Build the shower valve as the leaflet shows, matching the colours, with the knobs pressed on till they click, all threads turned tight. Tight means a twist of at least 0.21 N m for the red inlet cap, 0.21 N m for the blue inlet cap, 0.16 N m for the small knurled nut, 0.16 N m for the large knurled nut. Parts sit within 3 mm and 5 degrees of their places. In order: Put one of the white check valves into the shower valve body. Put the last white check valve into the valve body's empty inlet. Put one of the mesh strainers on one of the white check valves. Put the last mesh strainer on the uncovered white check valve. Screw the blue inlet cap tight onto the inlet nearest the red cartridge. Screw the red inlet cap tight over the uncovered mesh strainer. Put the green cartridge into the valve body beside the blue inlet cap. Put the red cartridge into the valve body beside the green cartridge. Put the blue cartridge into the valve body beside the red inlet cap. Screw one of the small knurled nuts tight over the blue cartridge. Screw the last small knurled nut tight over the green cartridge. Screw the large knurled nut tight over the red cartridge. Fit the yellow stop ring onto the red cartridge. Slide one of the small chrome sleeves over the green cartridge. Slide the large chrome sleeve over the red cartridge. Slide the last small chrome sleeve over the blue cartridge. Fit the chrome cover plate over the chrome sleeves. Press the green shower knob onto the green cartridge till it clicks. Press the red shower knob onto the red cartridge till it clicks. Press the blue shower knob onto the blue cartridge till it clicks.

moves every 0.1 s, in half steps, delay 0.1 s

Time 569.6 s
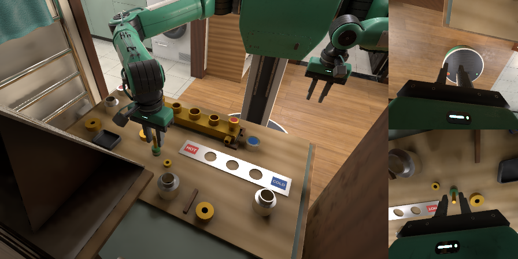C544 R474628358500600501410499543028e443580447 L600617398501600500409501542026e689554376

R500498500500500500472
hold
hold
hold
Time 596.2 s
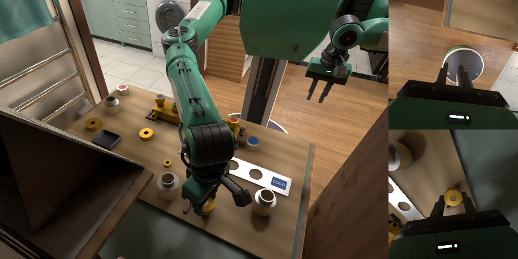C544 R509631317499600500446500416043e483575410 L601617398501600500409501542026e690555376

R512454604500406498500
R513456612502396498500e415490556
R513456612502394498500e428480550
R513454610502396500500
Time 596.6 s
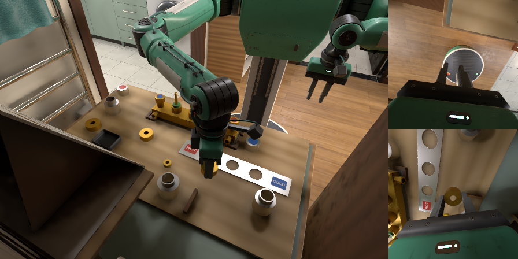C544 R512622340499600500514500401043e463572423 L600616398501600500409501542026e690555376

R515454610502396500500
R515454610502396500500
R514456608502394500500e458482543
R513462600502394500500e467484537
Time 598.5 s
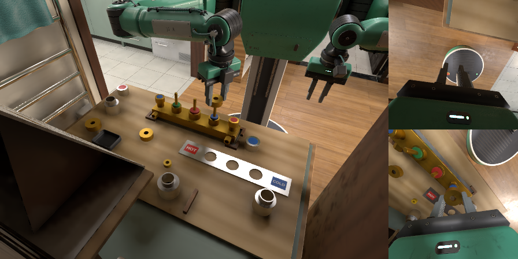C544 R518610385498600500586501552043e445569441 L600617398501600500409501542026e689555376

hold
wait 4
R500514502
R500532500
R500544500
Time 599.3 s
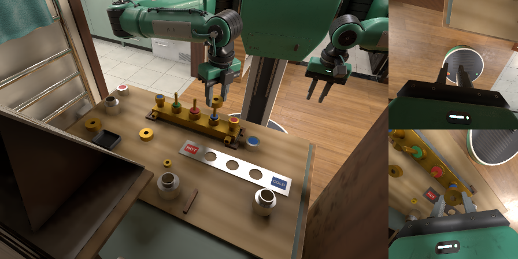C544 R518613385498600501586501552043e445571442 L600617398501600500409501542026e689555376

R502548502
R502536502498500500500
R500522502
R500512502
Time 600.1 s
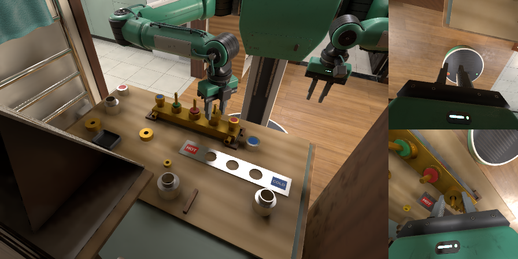C544 R518624385498600500586502552043e445576442 L600616398501600500409501542026e689555376

hold
hold
R500504500
R498504498
hold
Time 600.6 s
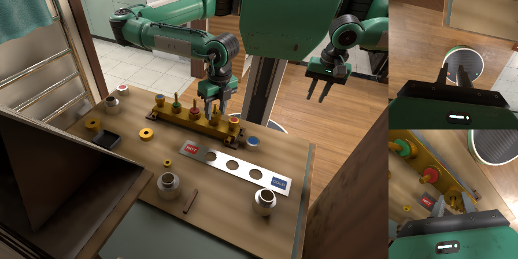C544 R518624384498600500586502552043e445576442 L600617398501600500409501542026e689555376

hold
hold
hold
R500500502496500499500
R500502502494506499500
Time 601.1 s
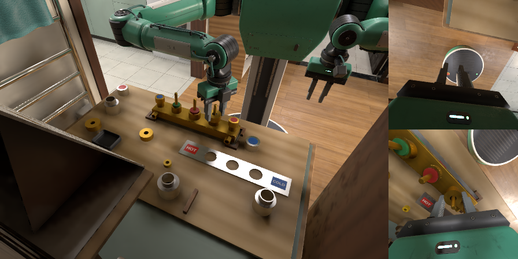C544 R518625384499600500586501552043e445576443 L600616398501600500409501542026e689555376

R500500502496538499500
R500500502498574500500e503498496
R500500502498596500500
R500500502498606500500
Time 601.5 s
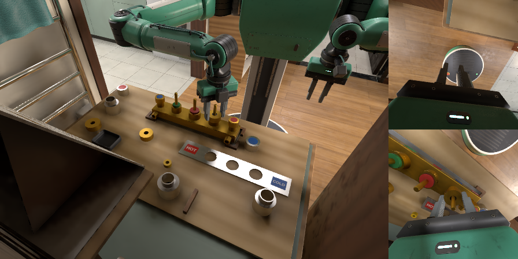C544 R518625384499600498599502515043e444577443 L600617398501600500409501542026e690555376

R500500502500610500500
R502500502500612500500
R502500502500610500500
R502500502498610500500e505504495
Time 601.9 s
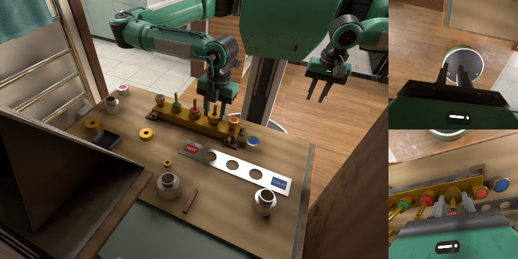C544 R517625384497600498577501436043e445579443 L600616398501600500409501542026e689555376

R502500502500612500500
R504500503500610500500
R504500503500610500500
R504500501500612500500
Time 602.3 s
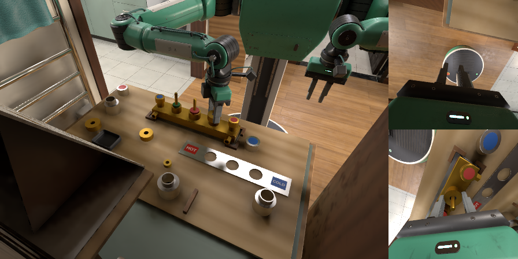C544 R517625385496600500502500400043e446580442 L600617398501600500409501542026e689555376

R504500501498610498500e505508497
R504500501498610498500
R504500499498612498500
R504500499498612500500
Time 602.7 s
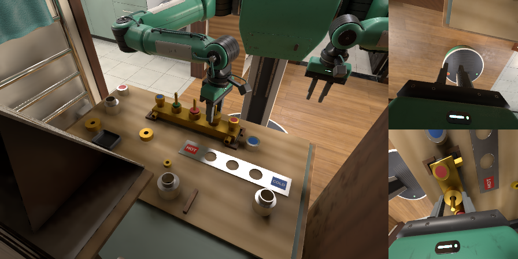C544 R517625385497600502426499433042e446582442 L600616398501600500409501542026e689555376

R502500498498610500500e502506498
R502500498498610500500
R502500498498612500500
R501500496496610499500
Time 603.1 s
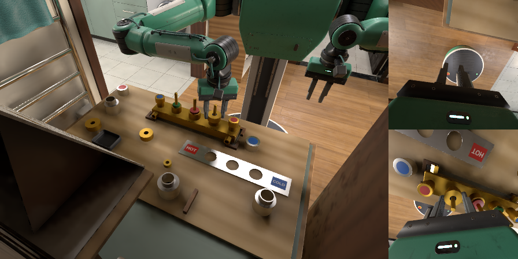C544 R518625385499600502401499512042e446584443 L600616398501600500409501542026e690555376

R501500496496610499500
R500500498498612500500e502506500
R500500498498612500500
R498500498498610502500
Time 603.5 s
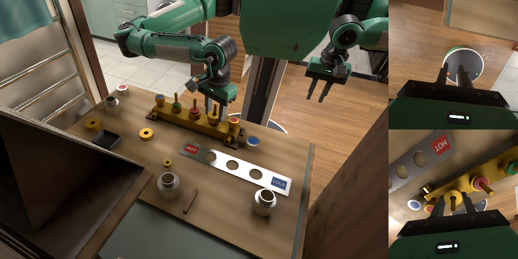C544 R518625385501600501444500583042e446587444 L600616398501600500409501542026e690555376

R498500498498602502500
R498498498498588500500
R498498500500552500500
hold
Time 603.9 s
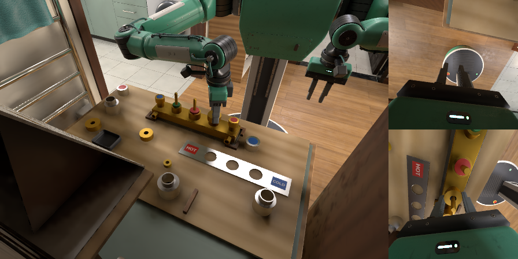C544 R518626385501600499511501599042e447589444 L600617398501600500409501542026e690555376

hold
R498498500
R498500500500494502512
R500500500500462502500
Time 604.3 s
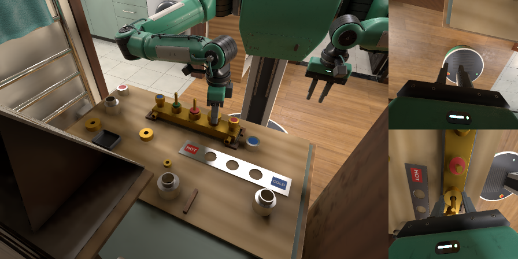C544 R518626385501600499514501599043e447589444 L600616398501600500409501542026e690555376

R502498502500426502500e498488498
R501498504500404502500
R501498504498394502500
R502498502500392500500
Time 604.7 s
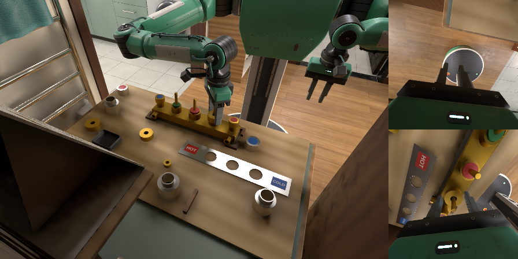C544 R518626385500600499457501590054e446587444 L600617398501600500409501542026e689555376

R500498500500392502500e498488498
R500498500498392502500
R500498502498392502500
R500498502500390502500
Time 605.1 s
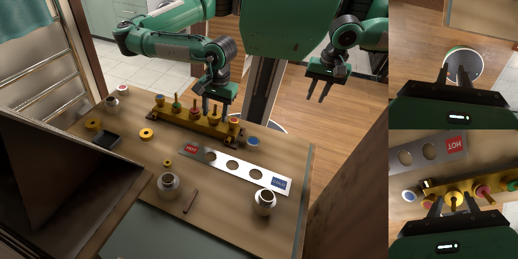C544 R518626385501600499404501528054e446585444 L600617398501600500409501542026e689555376

R502498502500392502500e498488498
R502498502500392502500
R500498502498392502500
R500498502498390502500
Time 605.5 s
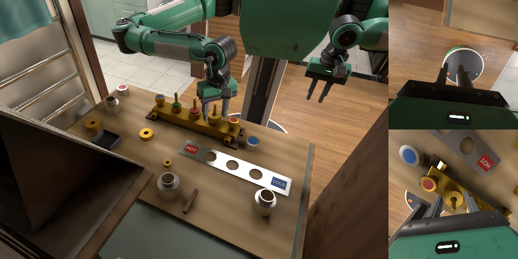C544 R518626385500600499415500447054e445583444 L600617398501600500409501542026e689555376

R500498502500390502500e501486496
R502498500500392502500
R502498500498392502500
R500498502498390502500
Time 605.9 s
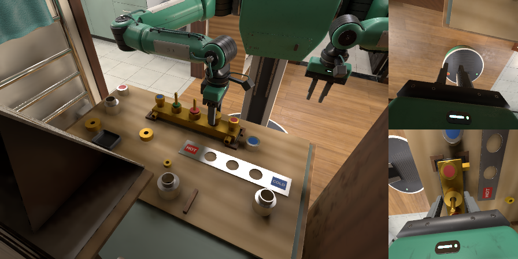C544 R518626385501600499483500401054e445581443 L600617398501600500409501542026e689555376

R500498502498390502500
R500498502498392502500
R502498502500392502500e501488496
R502498502500392502500
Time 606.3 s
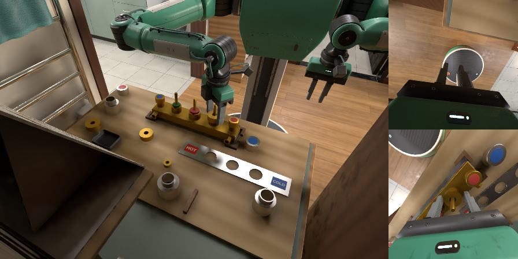C544 R518626385500600499562499422054e445579443 L600617398501600500409501542026e689555376

R500498500498392502500
R500498502498390502500
R500498502500392502500
R502498502500400500500e500492498
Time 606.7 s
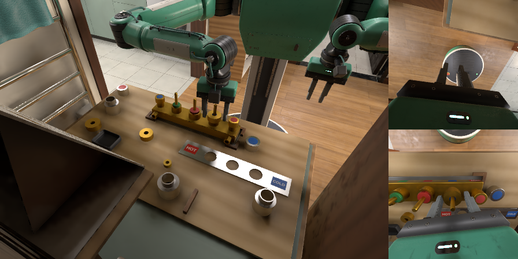C544 R518626385500600499600500494054e445578443 L600617398501600500409501542026e689555376

R502500502498414500500
R500500502498450500500
R500498502500484500500
hold
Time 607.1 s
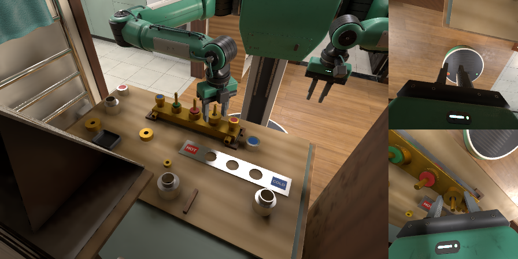C544 R518626385501600499590500544054e444577444 L600617398501600500409501542026e689555376

hold
R502498500500504500483
R502498502500514500500
R500498502500544500500
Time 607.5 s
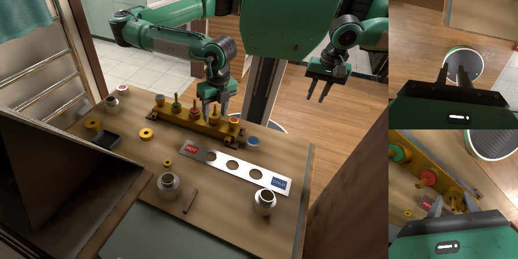C544 R518626384500600499591500542043e445577443 L600617398501600500409501542026e689555376

R501498504500576500500
R501498504500596498500
R503500505502606498493e503502496
R504500503502610498504
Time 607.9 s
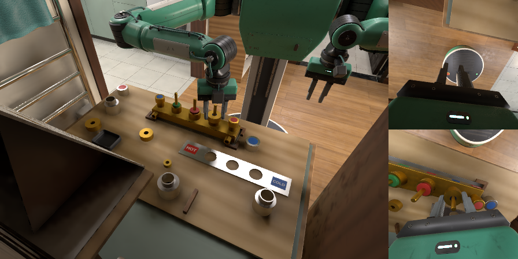C544 R518626384500600499599500483043e445578443 L600617398501600500409501542026e689555376

R504500503500610498500
R504498503500610498500
R504498503503610496500
R504498503503610496500e505508497
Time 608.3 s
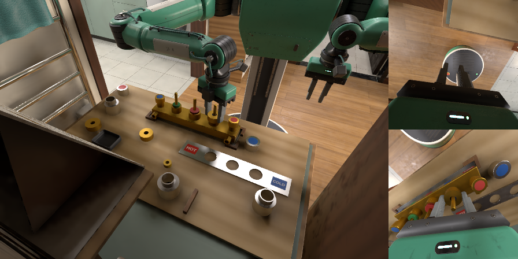C544 R518626385500600499552499415043e445580444 L600617398501600500409501542026e689555376

R506498501502610498500
R506498501502612498500
R504500501500610498500e502506498
R504500501502610498500
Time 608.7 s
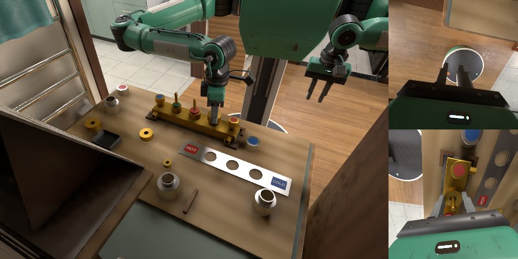C544 R518626385500600499471499404043e445581444 L600616398501600500409501542026e689555376

R504500501502610498500
R504500501503610496500
R504500501501610496500
R504500501501610496500e502506498
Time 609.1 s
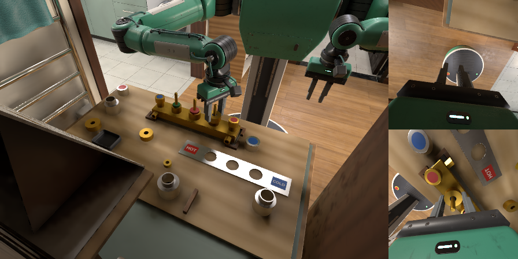C544 R518626385500600499409499459043e445584444 L600617398501600500409501542026e690555376

R504500499501610496500
R504500501501610496500
R502500500501610496500
R502500500501612496500
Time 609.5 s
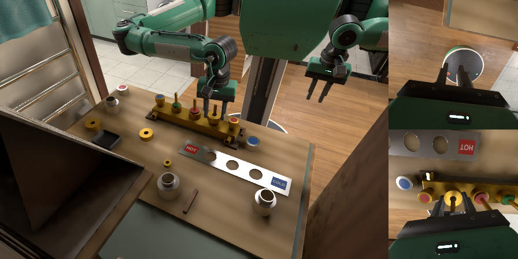C544 R518626385500600499409500541042e446586444 L600617398501600500409501542026e690555376

R502498500500610498500e502506498
R502498500500610498500
R502498500500608498500
R502498500500600498500
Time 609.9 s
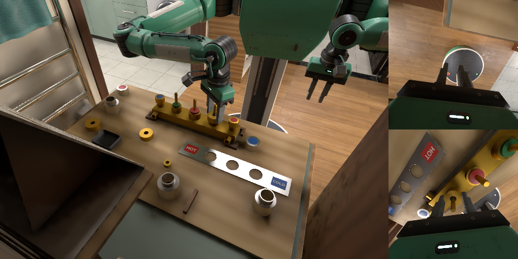C544 R518626385500600499471501596042e446588444 L600617398501600500409501542026e690555376

R502498502502586498500
R502498502502552498500
hold
hold
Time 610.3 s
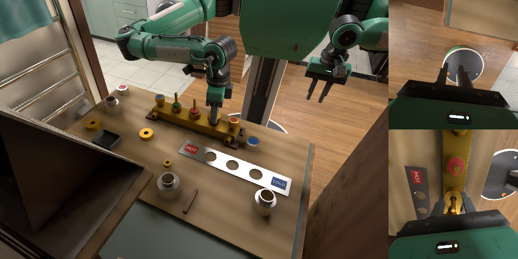C544 R518626385500600499522501598042e447589444 L600617398501600500409501542026e689555376

hold
R502498502500462500512e498492500
R502498502500420500500
R502498502500400502500
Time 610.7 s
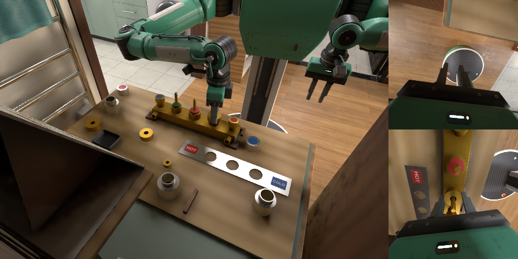C544 R518626385500600499501501600055e446588444 L600616398501600500409501542026e689555376

R500498500500392502500
R500498500500388502500e498488498
R500500502500388502500
R502498502500390502500
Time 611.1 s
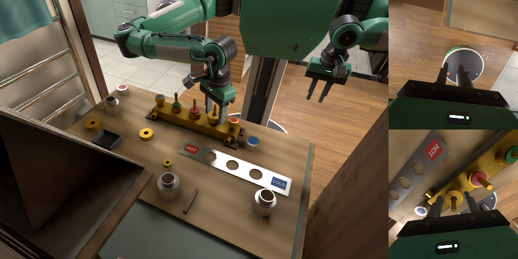C544 R518626385500600499427501568054e446586444 L600617398501600500409501542026e689555376

R502498502500390502500e498488498
R500498502500388502500
R500498502498388502500
R500498502498388502500
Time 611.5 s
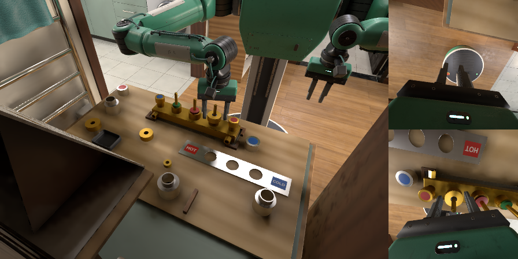C544 R518626385500600499401500489054e445584444 L600617398501600500409501542026e689555376

R500498502500388502500e498486498
R502498500500388502500
R502498500500388502500
R500498502500388502500
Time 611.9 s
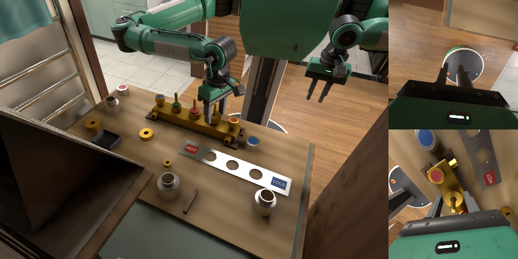C544 R518626385500600499444500417054e445581443 L600617398501600500409501542026e689555376

R500498502498388502500
R500498502498388502500e500490498
R500498502498388502500
R502498502498388502500
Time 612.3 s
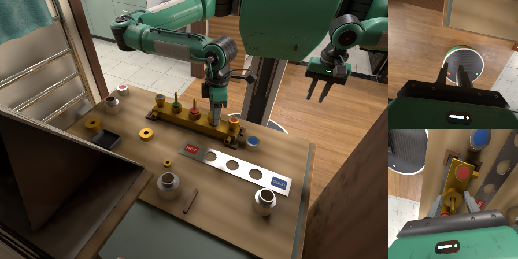C544 R518626385500600499527499404054e445580444 L600617398501600500409501542026e689555376

R502500502500388502500
R500498500500388502500e498490500
R500498502498388502500
R502498502498388502500
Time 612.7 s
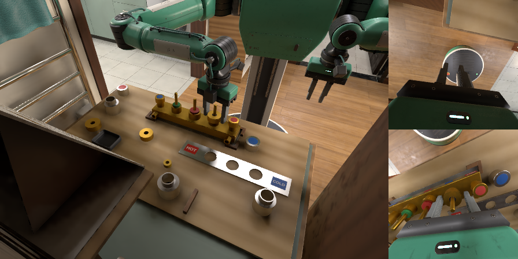C544 R518626384500600499591500458054e445578444 L600616398501600500409501542026e689555376

R502498502500390502500
R500498500500398502500
R500500502500412500500e500492498
R500498502500448500500
